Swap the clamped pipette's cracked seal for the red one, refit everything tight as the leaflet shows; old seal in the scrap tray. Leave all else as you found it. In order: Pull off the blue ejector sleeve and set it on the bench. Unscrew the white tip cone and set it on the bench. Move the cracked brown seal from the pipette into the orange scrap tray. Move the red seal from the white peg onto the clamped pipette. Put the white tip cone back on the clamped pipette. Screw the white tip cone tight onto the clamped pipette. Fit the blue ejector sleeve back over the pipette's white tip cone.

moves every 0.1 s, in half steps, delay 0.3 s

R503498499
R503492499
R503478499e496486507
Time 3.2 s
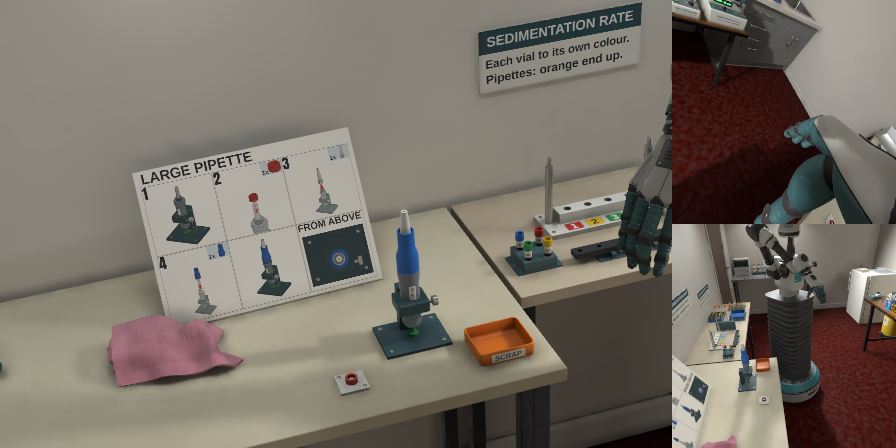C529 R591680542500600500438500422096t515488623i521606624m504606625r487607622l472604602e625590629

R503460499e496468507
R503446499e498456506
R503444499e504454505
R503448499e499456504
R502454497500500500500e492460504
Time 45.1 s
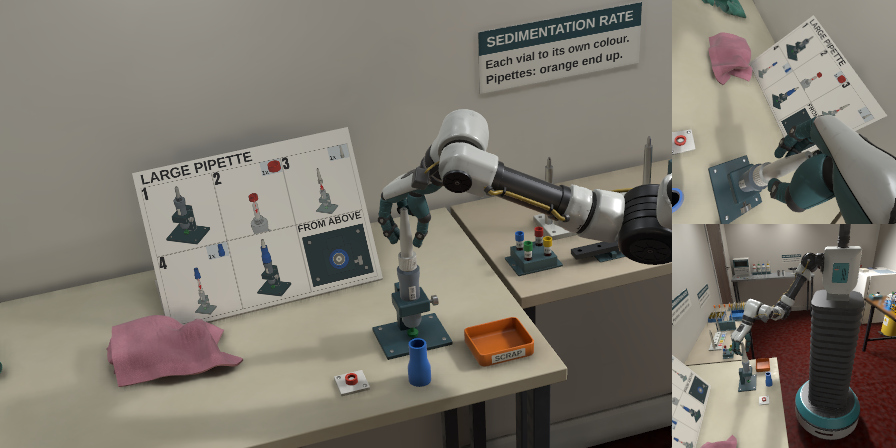C529 R508720629499600500430500571026t515527624i524567625m506567625r490540565l479539557e594704586

R501498496499606497500
R501496496499606497500t500501500
R501496496499598497500t500504500i500496500m500496500
R502494497501588498500
R502494497501576498500t500504500i500496500m501496500
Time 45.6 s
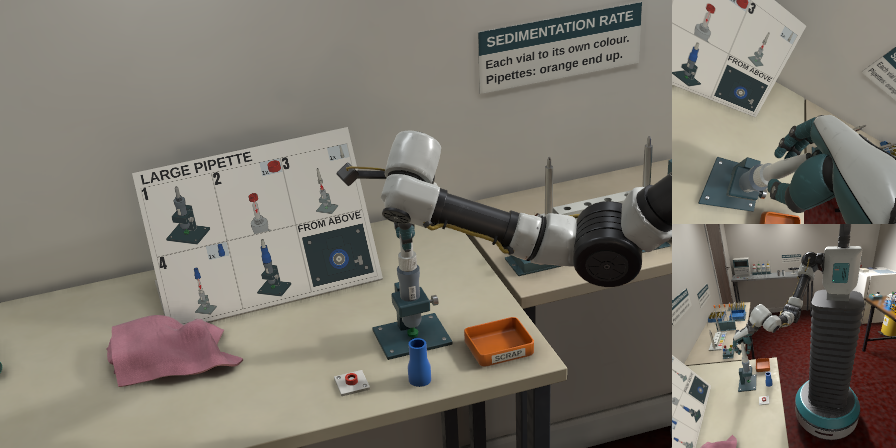C529 R507721629499600500528501596026t515526624i524567625m506567625r490540566l478539559e573694574

R504494498500548500500t500504500i500496500m501496500
Ri500496500m500496500
R504496498500502500500t500499500i500495500m499500500
Rt500505499i500499500m500498499
Rt501514496i499496498m500494497r500500498l500500498
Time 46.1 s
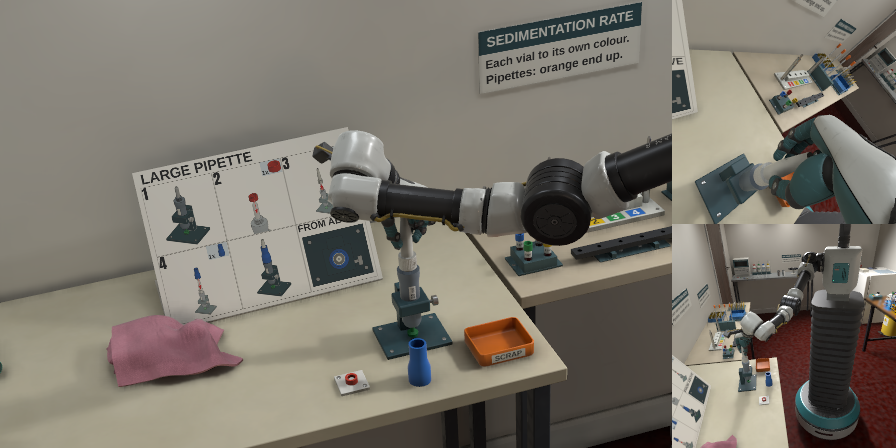C529 R507720629500600500574500568016t515531625i524561625m507562626r490540566l478539559e561678575

Rt501517495i499495498m500493497r500500497l501500497
Rt501513496i499495498m499495498
R502496497500482500500t501514496i499494498m499493498r500500497l501501498
R504496498500452500500t502514495m500493497r500500497l500500498
R504496498500428500500t502516495i498492498m500492497l500500498
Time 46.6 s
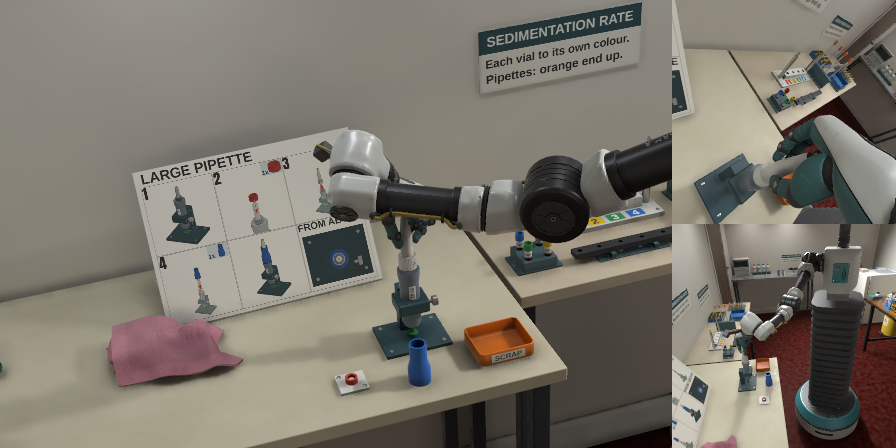C529 R507720628500600500574500568014t515532624i524561625m506561625r490540563l479539557e560678575

R504498498500412500500t501516495r500500497l500500498
R503498499502400501500t500516495l500501498
R503498499500394500500t500518494i499491497r500501497l500501498
R503498499500394500500t500520493i499490496m500492497l500501498
R503498499500394500500r499501498
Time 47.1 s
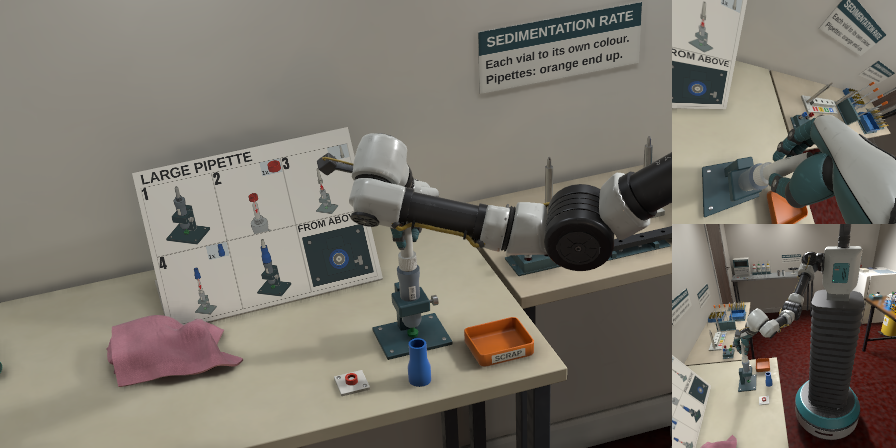C529 R507720628500600500516500599013t517532624i523561626m506560625r491540559l479540553e575696575

R503498499499392502500t499521492r499501499l500501499
R503498499499392502500
R503498499500392500500
R501498498500392500500t499520493r500502499
R501498498497394501500
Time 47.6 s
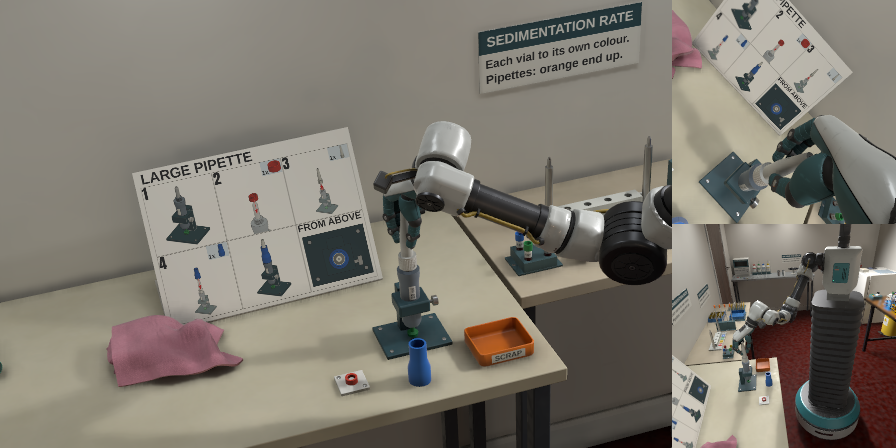C529 R508720629500600500426500568012t517533624i524560625m506560625r490542556l478542551e596704589

R501498498497398501500
R501498498497400501500
R503498499497402501500
R502498501498402499500
R500498500498408499500
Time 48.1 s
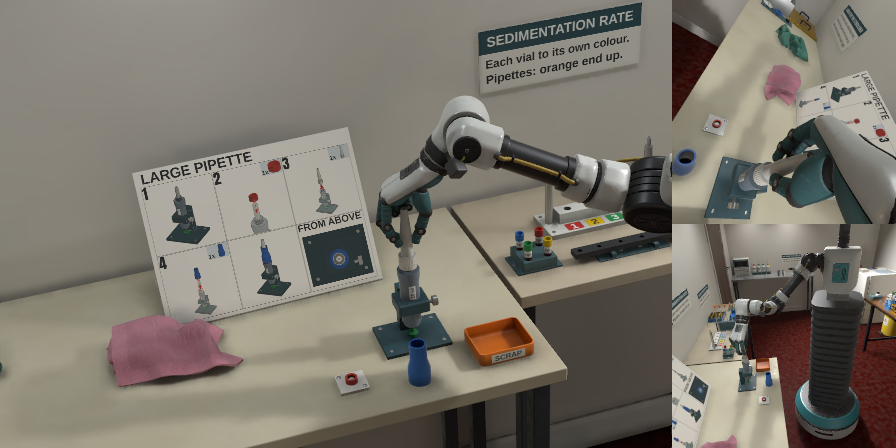C529 R508720629500600501402500478012t516533624i524560625m506561625r490543556l478542551e602693607

R501498498498420499500m500490496
R501498498500432500500
R501498498500440500500t500514496i498493498m500493497
R502496497500462500500t500504499i499498499m500498499
R502496497501492498500t500499500i500501500m500501500
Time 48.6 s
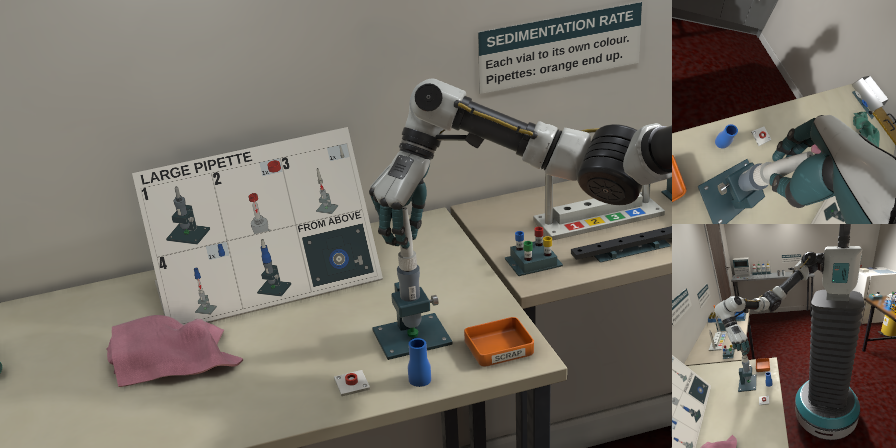C529 R507720629500600500441500419012t516533624i524561625m506561625r490543556l478542551e582679606

R503496499501526498500t499497500i501503500m500504500
R504496498500552500500t499496500i500505500m500506500
R505496496500562500500t499495500i500505500r500499502l500500503
R505496496500572500500t499497500i499504500r500498506l501498505
R502496497500588500500i499501500r500499504l500499503
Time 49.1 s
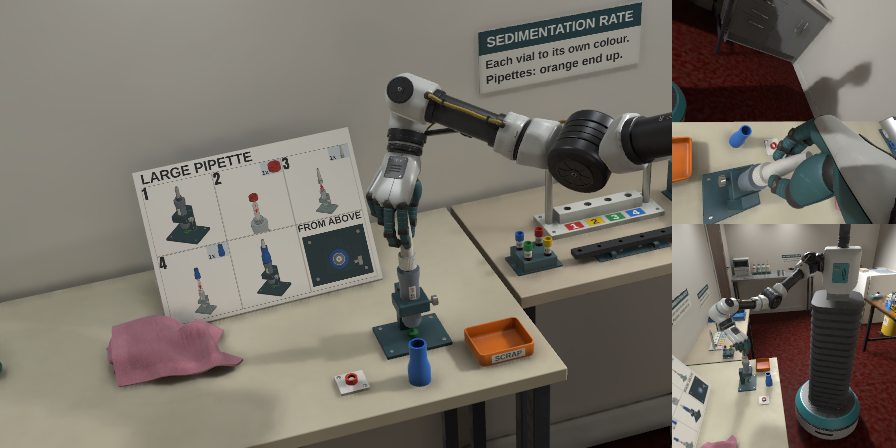C529 R507720629500600500449500414018t516530624i525564625m507564625r490543556l478542551e583680606

R502496494500596500500r500498506l501498504
R502496494499596502500r500499505l500499504
R501496496501598503500l501499503
R501498496500602500500r500500502l500500502
R501498496500606500500
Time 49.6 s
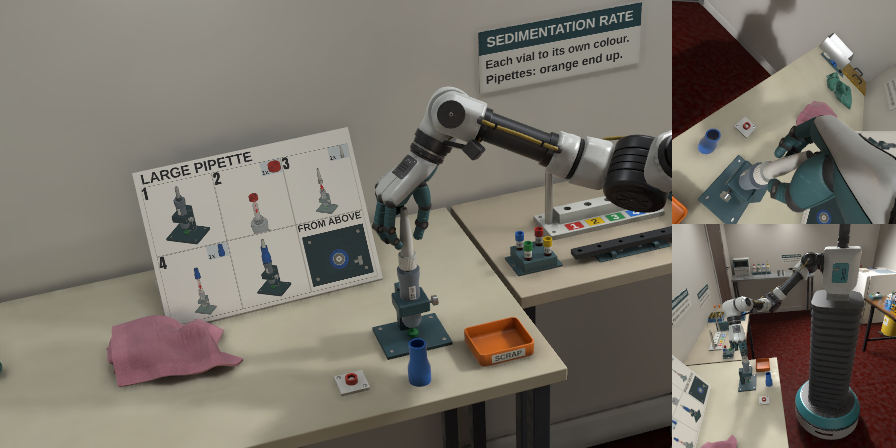C529 R508720629501600500404501473026t515526624i524567625m507567625r490541563l479540557e603693608

R499498497501608498500
R499496497501610498500
R498496496499608497500
R498498496499608497500
R499498497501608498500
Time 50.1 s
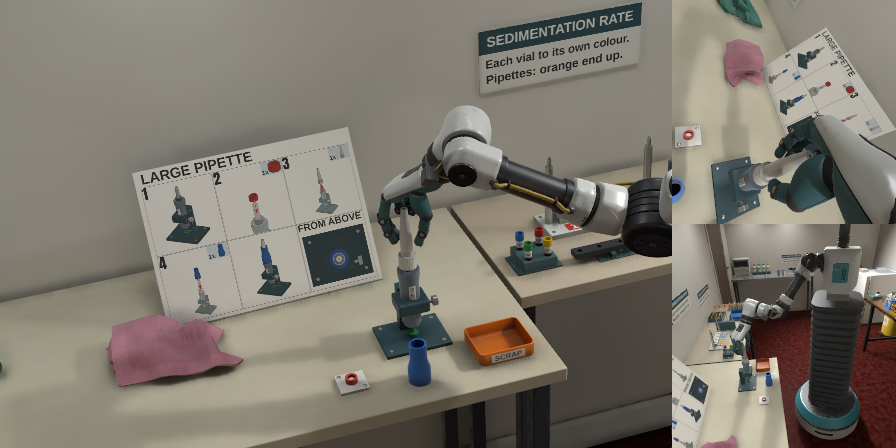C529 R508720629499600500422500563026t515526624i523567625m507567625r490540566l478539559e596704589

R501498496501610498500
R501498496499608497500
R501496496499604497500t500505500i500496500m500495500
R502494497499592497500
R502494497501582498500t500505500i500496500m500495500
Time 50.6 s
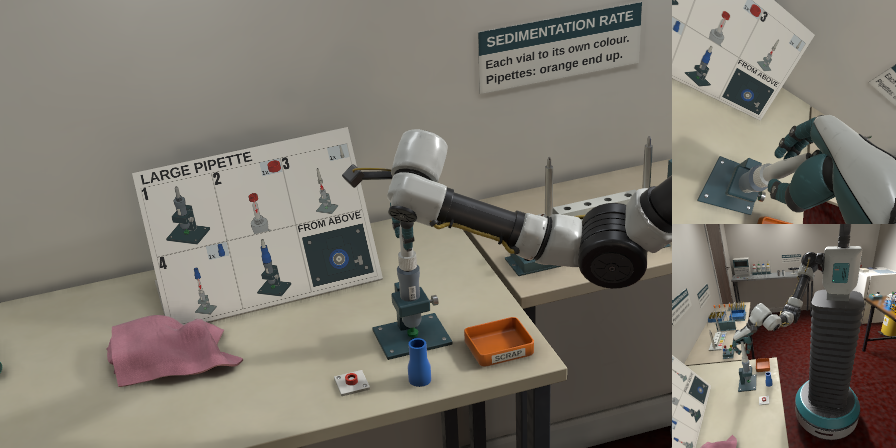C529 R507720629499600500510500599026t515526624i523567625m507567625r490540566l478539559e574695575

R502494497500560500500t500504500i500496500m500495500
R502494497500530500500t500499500i500496500m499500500
R504496498t500501499i500499500m500498499
Rt501510497i499498499m500495498r500500499l501500499
Rt502517495i499495498m500492497r500500497l501500497
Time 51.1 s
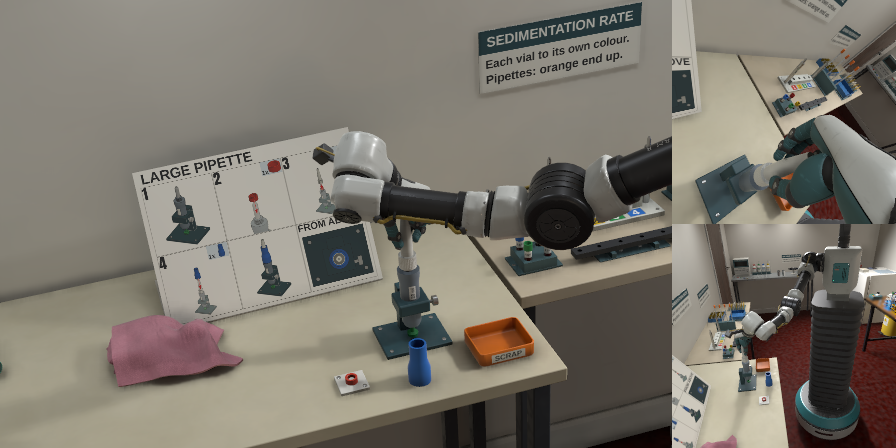C529 R507720629500600500573500569016t515531625i524562625m507563626r490540566l478539559e560678575

R502496497500482500500i499494498
R502496497500452500500r500500497l501500497
R504496498500428500500r500500497
R504496498499412502500l500500498
R504496498499402502500r500500497l500500498
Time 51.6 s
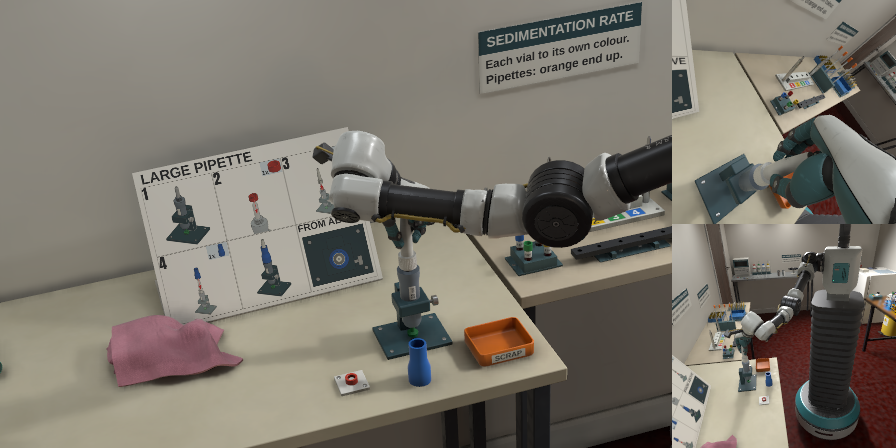C529 R507720628500600500562500579013t515533624i523561625m506561625r490540563l479539556e564684574

R503496499500396500500t501516495i499493498m499492497l500500498
R503496499502392501500t501518494i499492497m499491496r500501497l500501498
R503496499502392501500t501521493i499491497m500491496l500501498
R503496499500392500500
R503496499500394500500m500491496r499501499l500501499
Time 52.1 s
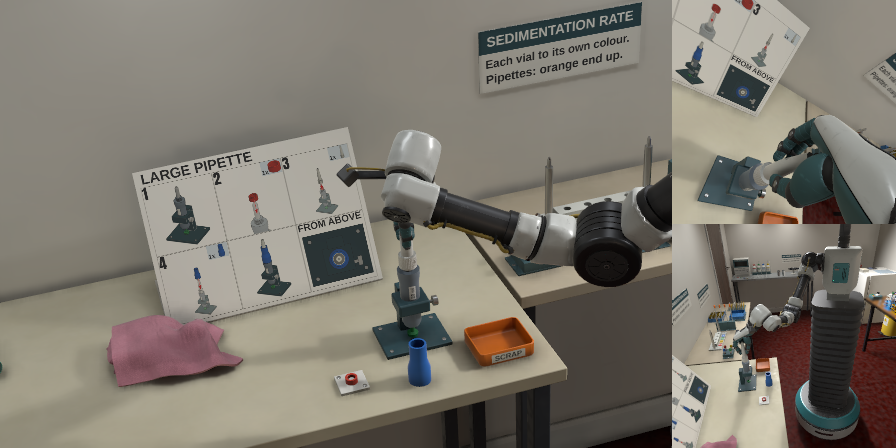C529 R507720628500600500467500594013t516533624i524561625m506560625r490541558l479540553e584701578

R503496499499392502500
R501496498499392502500
R501498498500394500500t501520493i498491497r500501499l500501499
R501498498498396499500
R500498500497400501500
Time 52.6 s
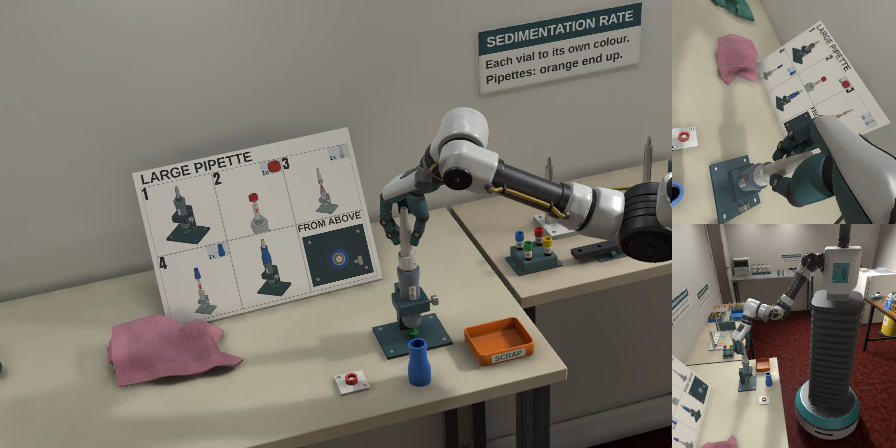C529 R508720628500600501406500534013t516533624i524561625m506561625r490542557l478541551e602700599

R500498500497404501500
R502498501498404499500
R501498498498408499500
R499498497499420502500
R501496498500430500500
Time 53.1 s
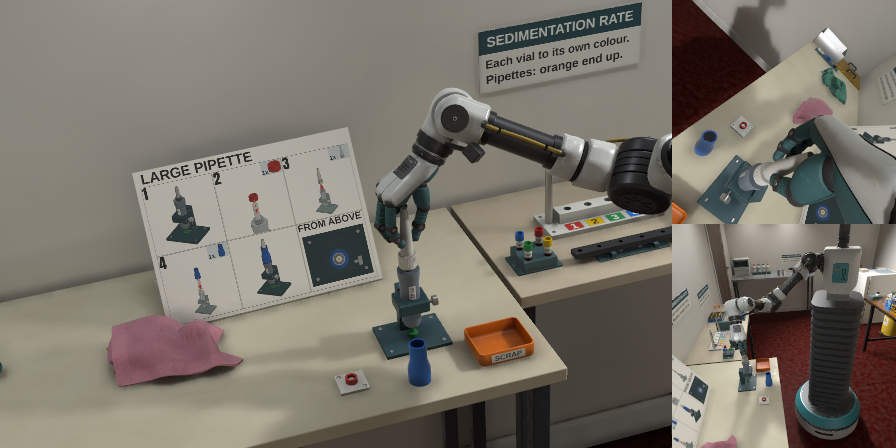C529 R508720629500600501416501446013t515534624i524561625m506561625r490542556l478542551e595688608

R502494497500440500500
R502486497500464500500
R502480497t501516494i498492497m500491496r500501500
R504484498t500514495i498493498m500492497
Rt500513496i499494498m499493497
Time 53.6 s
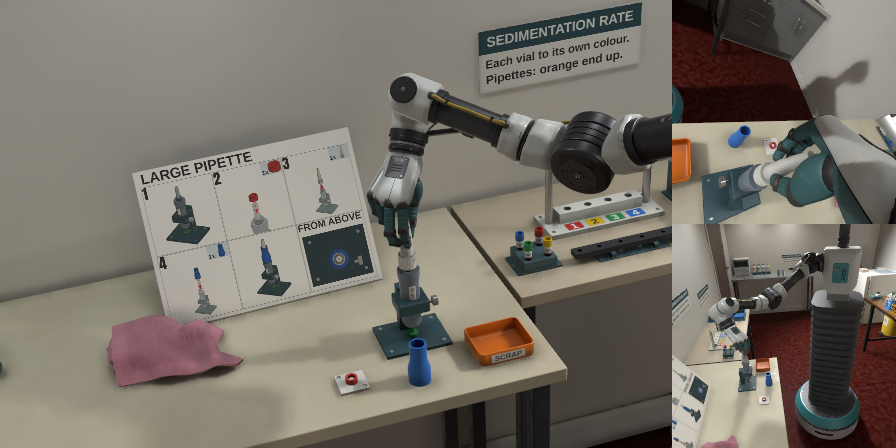C529 R507719629500600499460499408013t515534624i524561625m506561625r490542556l478542551e576674604

Rm499493497
hold
hold
R502492497
R503472495
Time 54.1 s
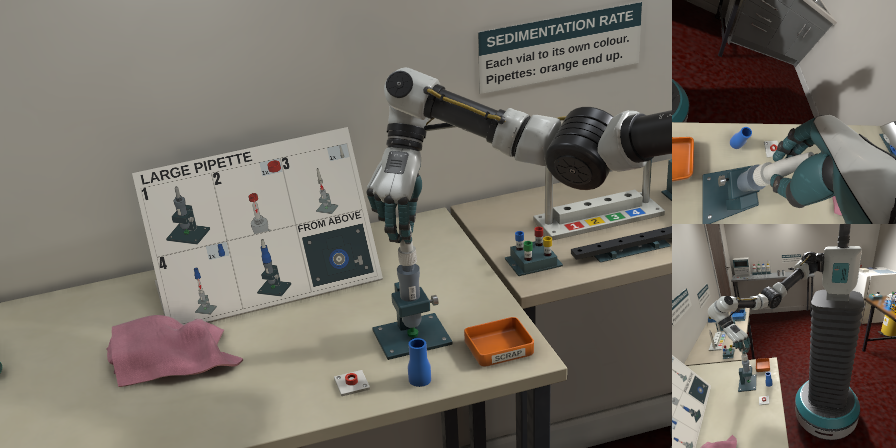C529 R507718629500600500460500408013t514533624i524561625m506561625r490543556l478542551e576674604

R504452498
R504440498500504500500
R504436498
R512444501497504501500
R522460507493504503500
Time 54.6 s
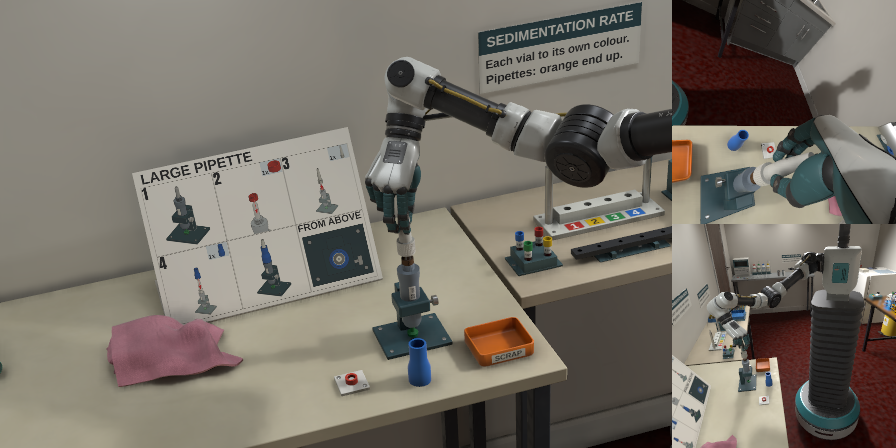C529 R507710629500600500459500409013t514533624i524561625m506561625r490543556l478542551e576673605

R540490520488506507500t502515495
R556518531482506509500t502514496
R567546536475506512500t502516495i498493498m500492497
R569564537474508514500t502515495
R564574534479510513500
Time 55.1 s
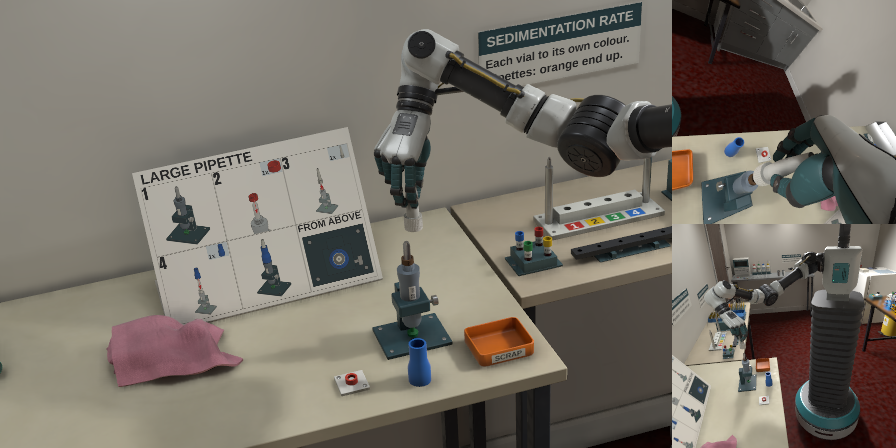C529 R514705633496600492455491411013t514533624i524561625m506561625r490543556l478542551e586673613

R557578529487508508500t502513496i499494498m500493497
R554582524496508502500
R549582521508508496500
R544586518517508490500
R537586513522508486500t501515495i499493497
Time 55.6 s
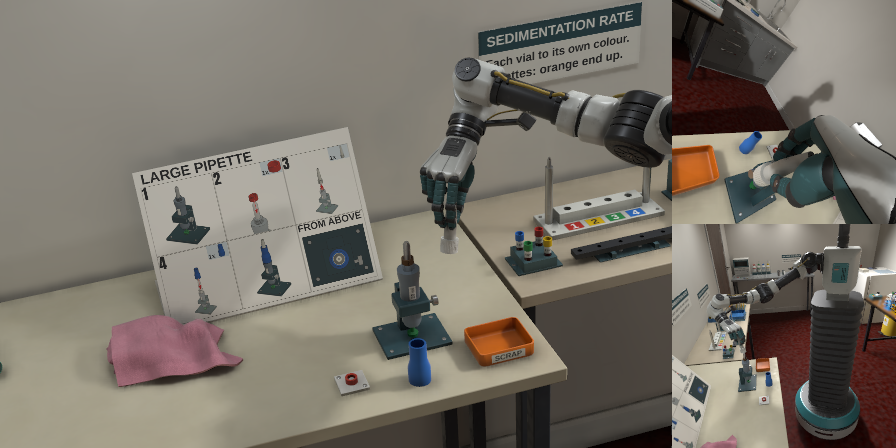C529 R530725642486596477451473417013t515533624i523561625m506561625r490543556l478542551e603676620

R529580507523506484500i499493498m500492497
R521572505522506486500t501517494i499492497m500491496
R513562499517506490500t502519493i499491497m499490495
R507552497512504493500
R502538497507502497500t502516494i498492497m499491496
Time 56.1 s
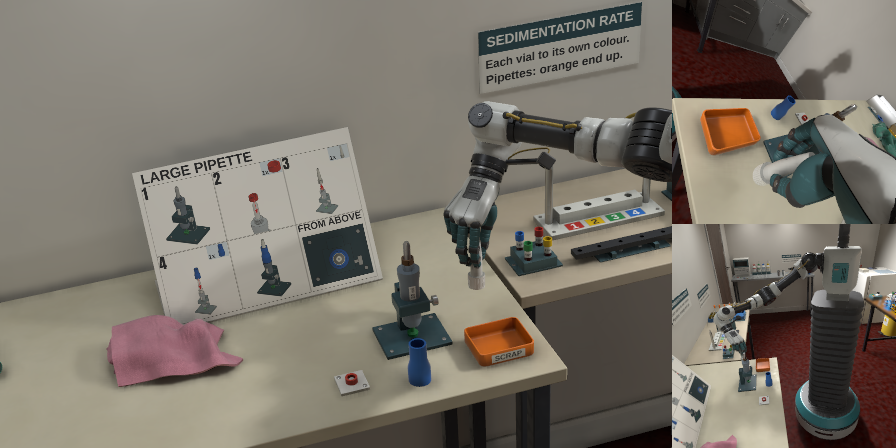C529 R539748647497600494443494418013t515533624i524561625m507561625r490543556l478542551e607684617

R501524498t501514496i498493498m500493497
R501514498t501513496i499494498
R501510496t501510497i499495499m500495498
Rt500504499i500498499m500498499
Rt500499500i500501500m500501500
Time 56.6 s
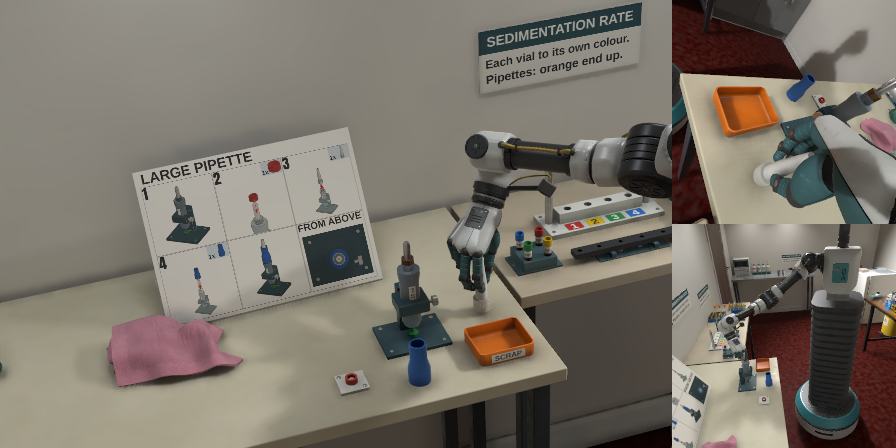C529 R540759647500600500441500419013t515533624i524561625m506561625r490543556l478542551e603687613

Rt500497500i500503500m500503500
R502496497500498500500t500496500i500505500m500505500
Rt500492500i500508500m500508500r500498503l500498504
Ri500505500m500506500r500497504l500499503
Rr500498507l501498506
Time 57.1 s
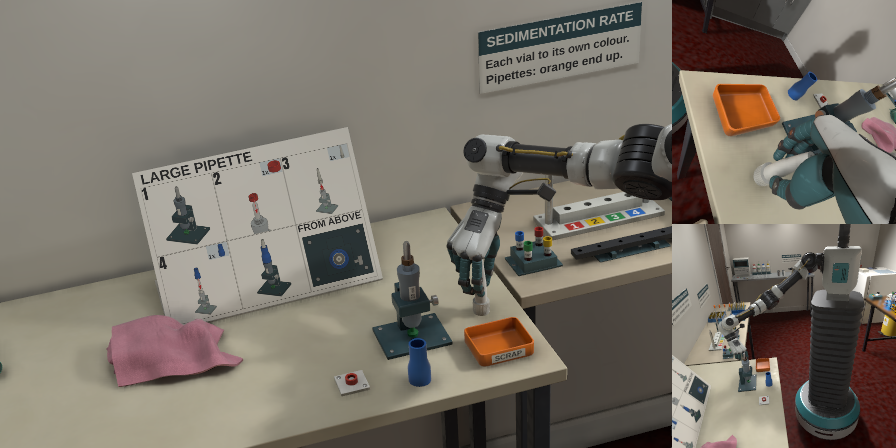C529 R540759647500600500442500419020t515530624i524564625m506564625r490543556l478542551e602687613

Ri500501500l501500503
Rr500499503l500500503
Rr500500502l500500502
R504484498500502500500t501501500r500500502l501499503
R504464498500506500500l501499502
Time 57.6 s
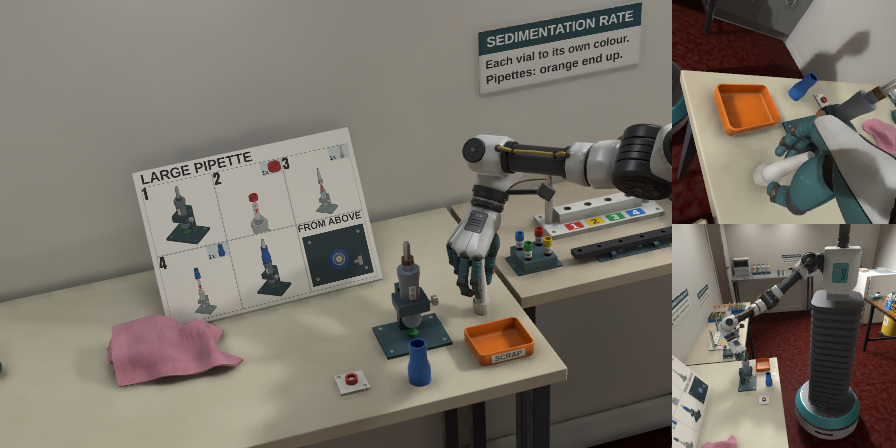C529 R540759647500600500442500418032t514523624i524570625m506570625r490540564l478540557e602686613

R504444498502512501500r500500501
R502432497500516500500
R502430497500518500500
R502438497500518500500
R492444497497516501500
R476442500494518505500
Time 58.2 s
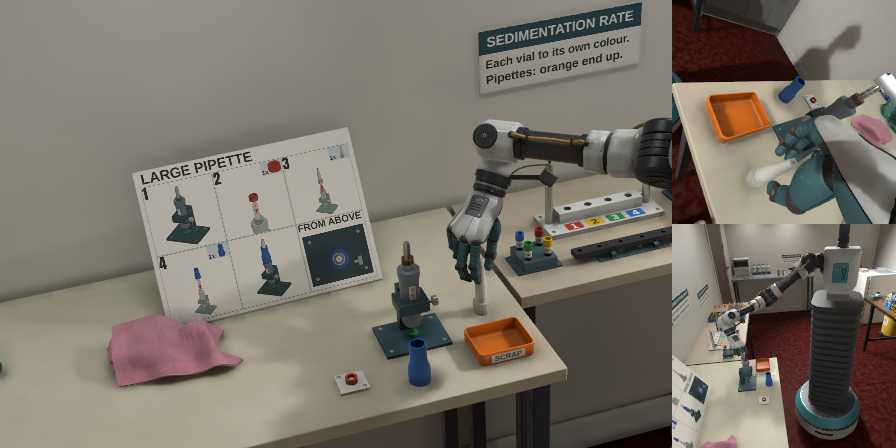C529 R540748647500600500435500424031t515524624i524570625m506570625r490540566l479539559e616684619

R457438502492522509500
R442432499489526512500
R433430488491530513500
R428430478496532509500
R428434463499530502500
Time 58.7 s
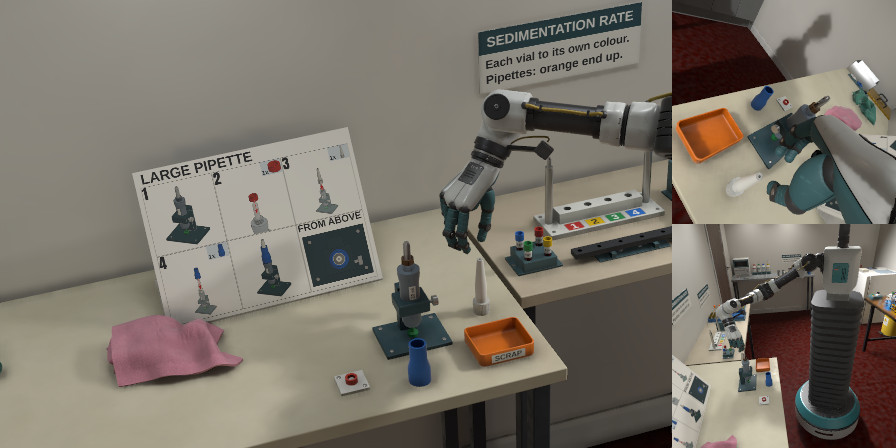C529 R531731647494600495421492440031t515524624i524570625m506570625r490540566l479539559e618678623

R433442449503528495500
R441454441504528491500
R452472439506524487500
R465494445505522489500
R477518455504520491500
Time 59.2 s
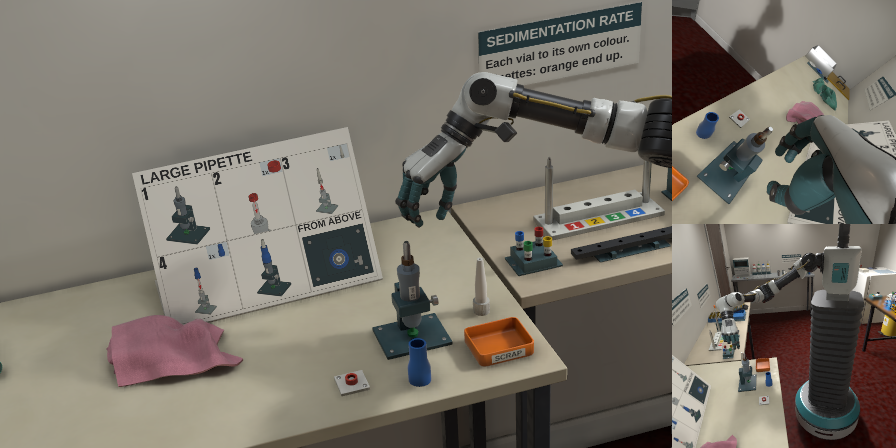C529 R515716639492600496408491461031t515524624i524570625m506570625r490540566l479539559e610683618

R490538472502518494500
R499548487502516497500
R504550498501514498500
R504544498500510500500
R502532497
